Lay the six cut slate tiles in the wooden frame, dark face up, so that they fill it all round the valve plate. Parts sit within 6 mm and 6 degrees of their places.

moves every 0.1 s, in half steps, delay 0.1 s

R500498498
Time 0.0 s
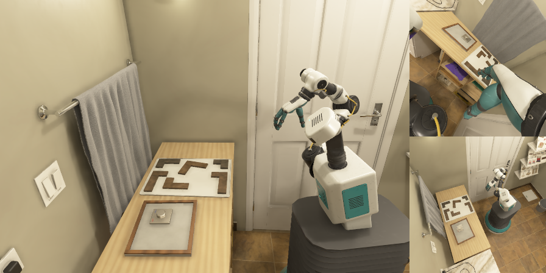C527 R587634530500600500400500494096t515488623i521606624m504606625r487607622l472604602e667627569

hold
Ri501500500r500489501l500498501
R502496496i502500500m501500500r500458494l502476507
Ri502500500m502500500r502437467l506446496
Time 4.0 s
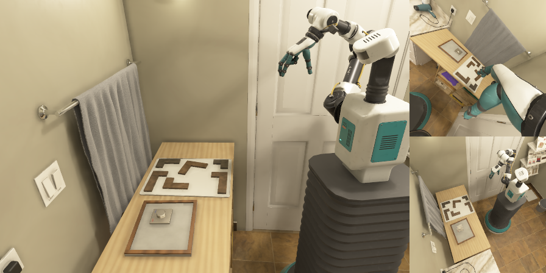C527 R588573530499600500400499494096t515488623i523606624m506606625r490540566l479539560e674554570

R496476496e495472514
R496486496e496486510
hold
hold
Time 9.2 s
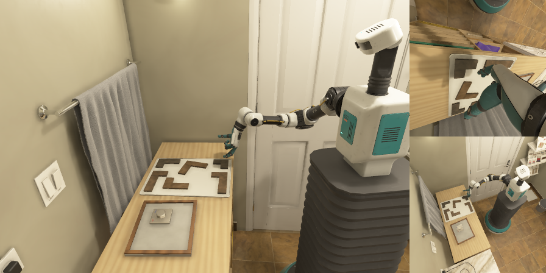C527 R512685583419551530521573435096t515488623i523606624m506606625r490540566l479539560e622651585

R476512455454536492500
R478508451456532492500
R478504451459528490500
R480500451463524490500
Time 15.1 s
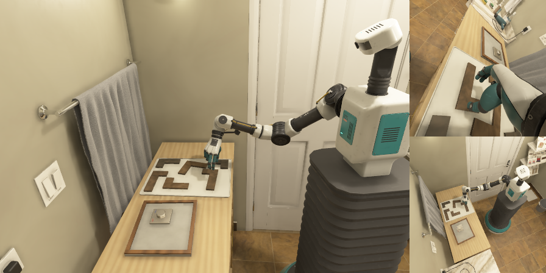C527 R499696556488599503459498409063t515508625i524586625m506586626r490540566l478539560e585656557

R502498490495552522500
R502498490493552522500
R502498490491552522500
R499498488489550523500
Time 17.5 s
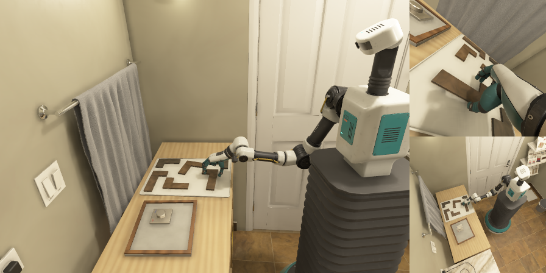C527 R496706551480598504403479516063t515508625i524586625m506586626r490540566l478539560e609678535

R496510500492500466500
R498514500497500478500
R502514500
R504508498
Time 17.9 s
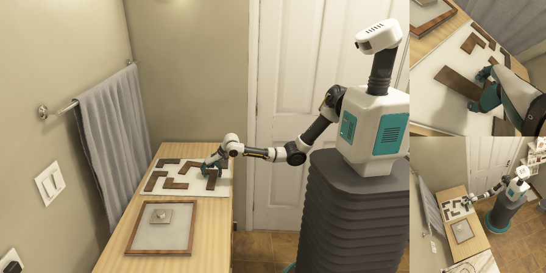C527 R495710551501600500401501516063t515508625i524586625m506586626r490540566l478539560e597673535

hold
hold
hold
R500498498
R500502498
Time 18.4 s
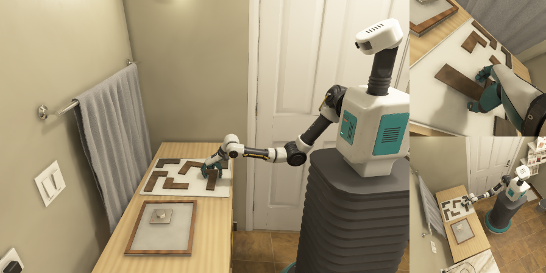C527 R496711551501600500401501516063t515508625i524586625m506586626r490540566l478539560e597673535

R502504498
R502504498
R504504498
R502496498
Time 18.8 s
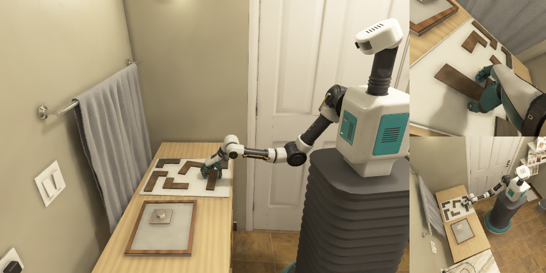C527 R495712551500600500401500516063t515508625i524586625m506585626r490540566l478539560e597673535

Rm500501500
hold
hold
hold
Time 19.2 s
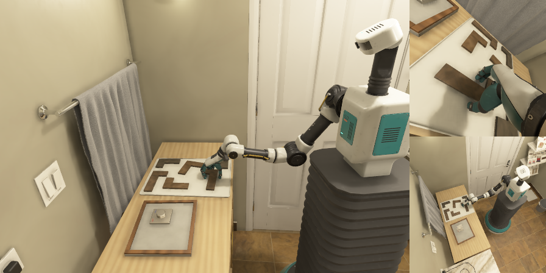C527 R495712551500600500401500516063t515508625i524586625m506585625r490540566l478539560e597673535

hold
R504498498t500505500i500494500m500494500
R504500498t500511500i500488500m500488500
Rt500511500i500488500m500488500
Rt500510500i500488500m500488500
Rt500510500i500490500m500488500
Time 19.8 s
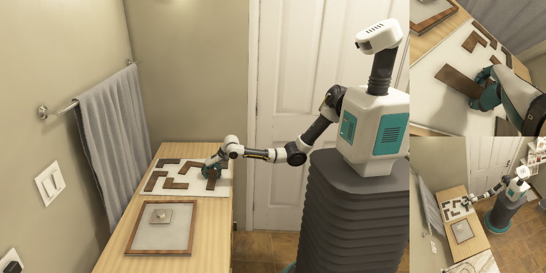C527 R495712551500600500401500516045t515517625i524575625m506577625r490540566l478539560e598673535

Rt500505499i500497499m500498499l501500499
Rt502520495i499491497m500493497r500500497l501500498
Rt503534489i498484495m499487494l501500497
R502496498t504537487i498481495m499484494r500500497
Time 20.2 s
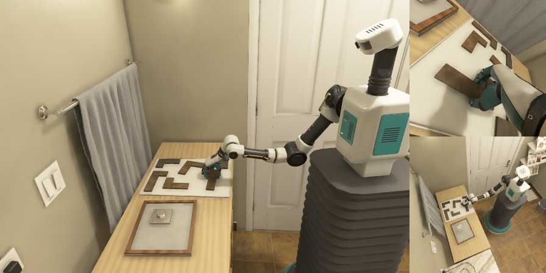C527 R495712551500600500401500516039t515519625i524573625m506573625r490540566l479539559e598673535

R502484500t504537486i498478494m499481493r500500497l501500497
R502468498t504537487r500500497
R502448494500508502500r500500497l500500498
R501436488500516500500i497478494r500500497l500500498
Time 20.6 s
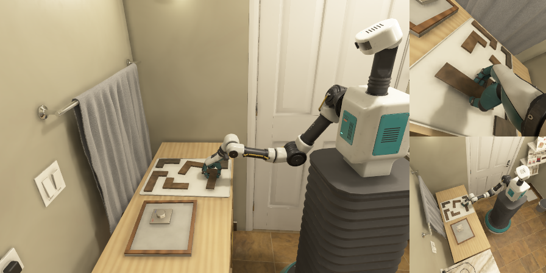C527 R496710551501600500401501516037t515520624i524573625m506573625r491540561l480539555e597673535

R503442476500532500500
R502454466500546500500r500501497l500501498
R502474460500556500500
R502488458502562500500
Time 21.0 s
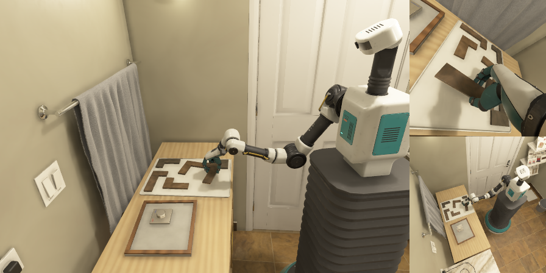C527 R496699547500600499407501538037t515520624i524572625m506572625r491540558l479539553e595673528

R504496456502564500500m500482494r499501499l500501499
R504494454502564500500
R504494456500564500500
R504496456500564500500r500502499l500501499
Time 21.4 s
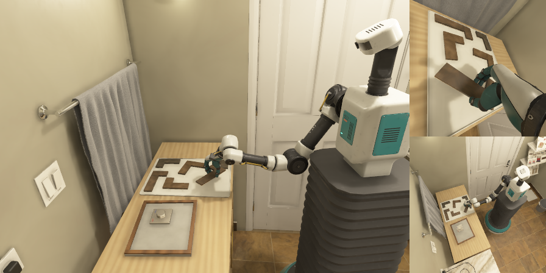C527 R496698538500600499433500575037t515520624i524572625m506572625r490541557l478541552e590670513

R504496456502564500500
R504494456502564500500
R506496456500564500500
R506498456500564500500
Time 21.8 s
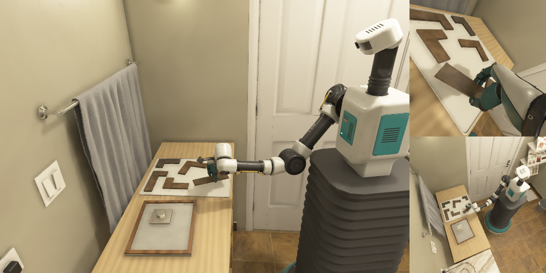C527 R497698530500600500469500595037t515520624i524572625m507572625r490543556l478542551e583663503

R504500460500560500500
R502500464500554500500
R503500474500540500500
R503498482500526500500
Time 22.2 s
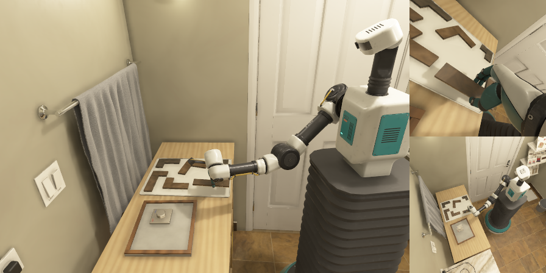C527 R497699521499600500518500598037t515520624i524572625m507572625r490543556l478542551e573652499

hold
hold
R504496498
hold
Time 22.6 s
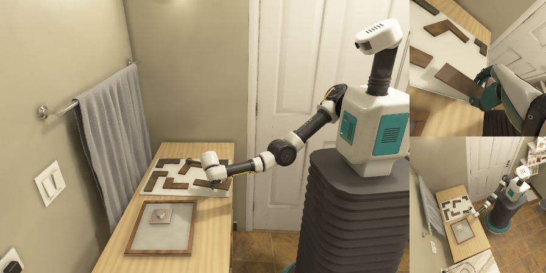C527 R497700519499600500529500596037t515520624i524572625m507572625r490543556l478542551e571648498

hold
B504503503
B512508509
B520515515
B527520520
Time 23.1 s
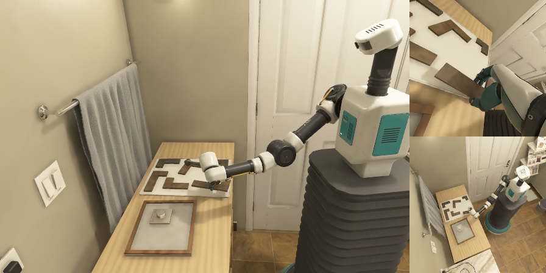C527 R494699514499600500527501596037t515520624i524572625m507572625r490543556l478542551e568648496

B534525524
B539529528
B541531530
B543533532
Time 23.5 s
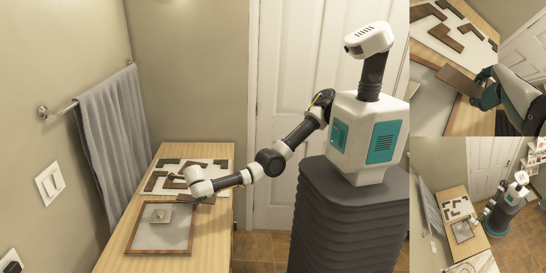C527 R477700490500600500520500598037t515520624i524572625m507572625r490543556l478542551e554648479

B543533532
B541531531
B538528528
B534525525
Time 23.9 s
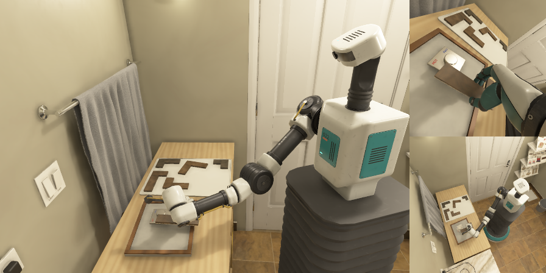C527 R459700459500600500510500599037t515520624i524572625m507572625r490543556l478542551e537648456

B527520520
B520515515
B512509509
hold
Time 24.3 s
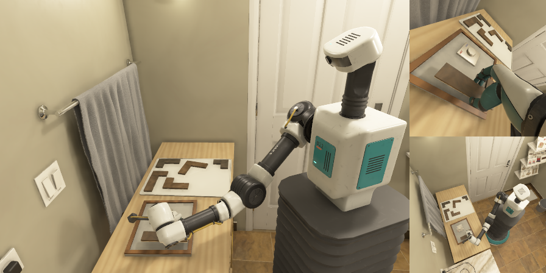C527 R450700440500600500505500600037t515520624i524572625m507572625r490543556l478542551e527649439

hold
hold
hold
hold
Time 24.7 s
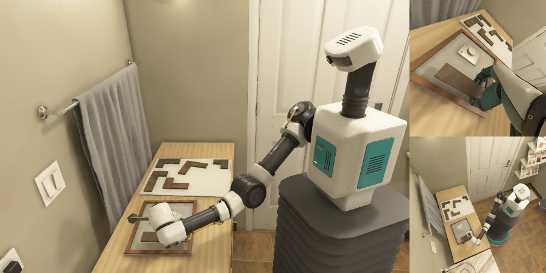C527 R450699440499600500505500600037t515520624i524572625m507572625r490543556l478542551e526649438

hold
hold
hold
hold
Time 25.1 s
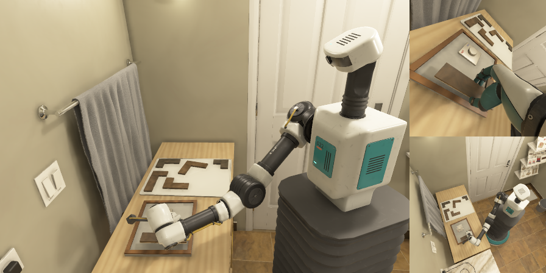C527 R450700440500600500504500600037t515520624i524572625m507572625r490543556l478542551e526648438

R502504500500500498500
R500516500
R498524500500502496500
R500526500500502496500
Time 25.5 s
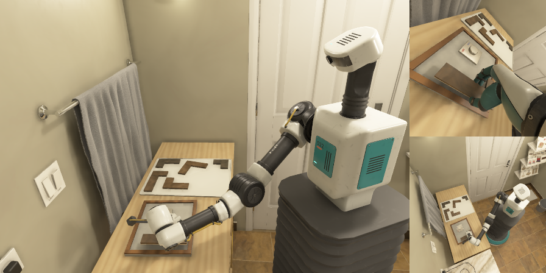C527 R450703440501600500505500600037t515520624i524572625m507572625r490543556l478542551e525648438

R502520500
R502512500
R502502500
hold
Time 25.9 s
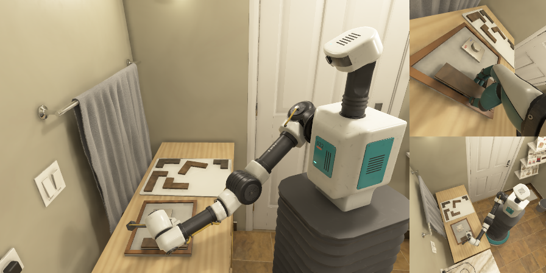C527 R449707440502600500505500600037t515520624i524572625m507572625r490543556l478542551e523645438

hold
hold
R502498498t502520495i499489498m499490497
R502500498t499500500i500499500m500499500
R502500498t500498500i500502500m500502500
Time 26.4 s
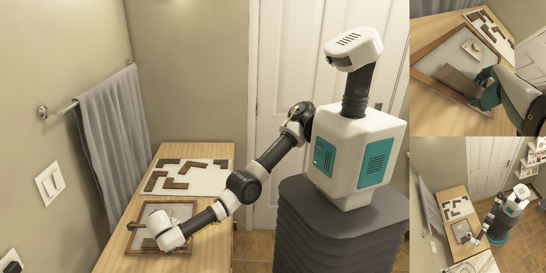C527 R449708440502600500505500600038t515520624i524572625m506573625r490543556l478542551e522644438

Rt500496500i500504500m500504500
Rt500491500i500509500m500509500r500499502l500499501
Ri500506500m500506500r500497503l501497503
Rr500498506l500499504
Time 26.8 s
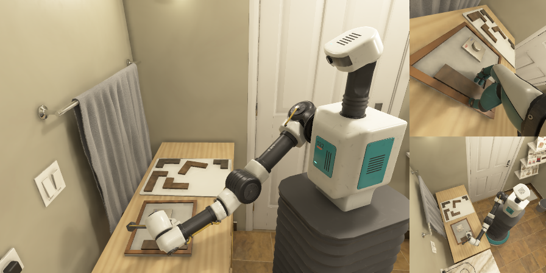C527 R449708440502600500506500600047t515515624i524577626m506577626r490543556l478542551e522644438

Rr500499504l500499503
R504494500i500502500m500502500l500501504
R504482500t500501500r500500502l501499504
R502468502i500502500l501499504
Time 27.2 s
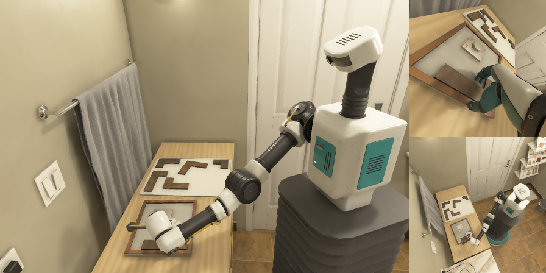C527 R449708440502600500505500600056t515509625i524581626m506581626r490540561l478540555e522644438

R503454512502500502500r500500502
R504446532504500506500r500500502
R503450562507500512500r500500502
R502462592507502516500r500500502
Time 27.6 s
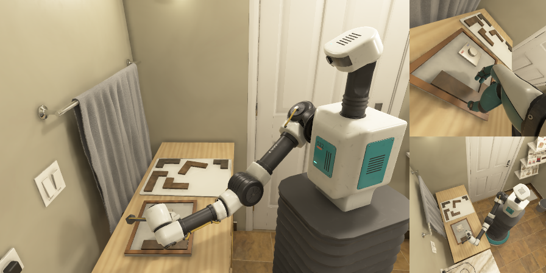C527 R449701442501600500505500600058t515510625i524583626m507582626r490540564l479539559e525648439

R501480612509502520500
R502490622511502522500
R502496622511502522500
R502498624511504524500
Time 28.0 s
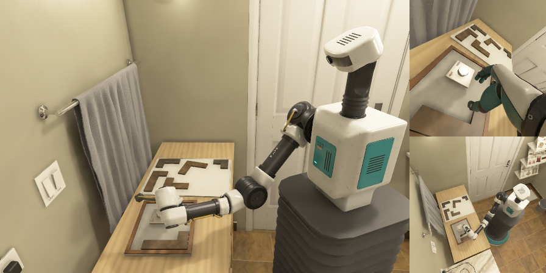C527 R449695465487599506507494600057t515510625i524583626m507582626r490540566l479539560e531661451

R502498624509504524500
R502498622509502524500
R502496624511502524500
R504500624511502524500
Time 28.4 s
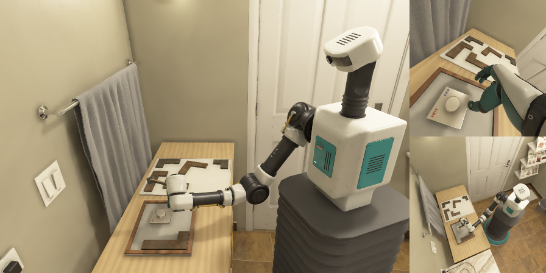C527 R448695492471595513510489599057t515510625i524583626m507583626r490540566l479539560e537670468

R502506620509502522500
R502512620509502522500
R501520614509502522500
R503528604507502520500
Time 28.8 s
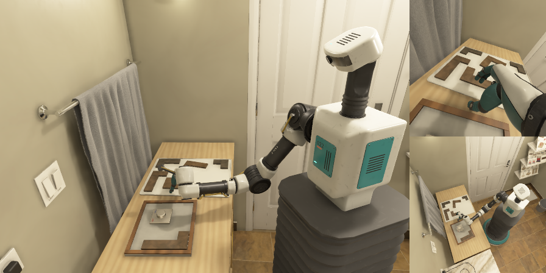C527 R447697518457588520514484598057t515510625i524583626m507583626r490540566l479539560e544673489

R503524574505502516500
R502516546504502510500
R501506520
R502500506
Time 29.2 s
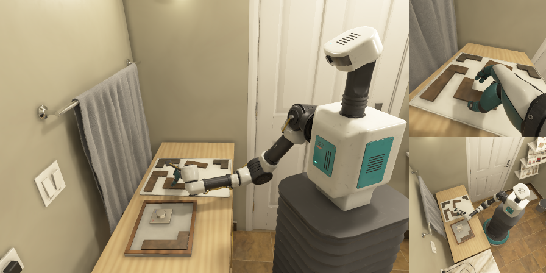C527 R447702535448582524517482597057t515510625i524583626m507583626r490540566l479539560e548672500

hold
hold
R500498498495500488500
R498500500489500475500
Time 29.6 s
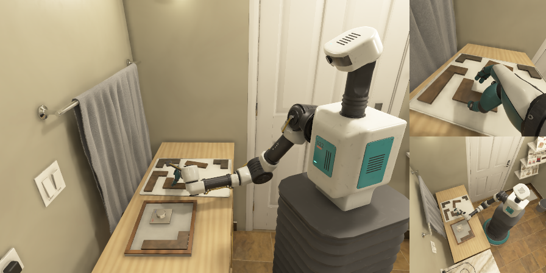C527 R447703536448582524517482597057t515510625i524583626m507583626r490540566l479539560e549672501

R494502500482500463500
R494506500480500457500
R494506500480500455500
R496508500480500455500
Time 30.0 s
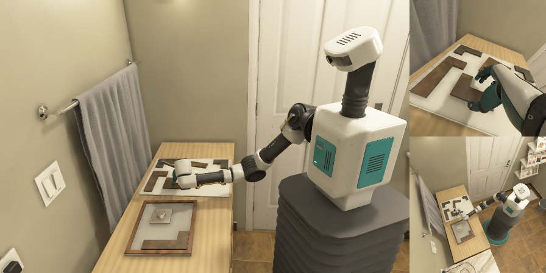C527 R447705536469594515513489599057t515510625i524583626m507583626r490540566l479539560e539667499

R496510500482500461500
R498512500485500469500
R500514500491500480500
R502516498
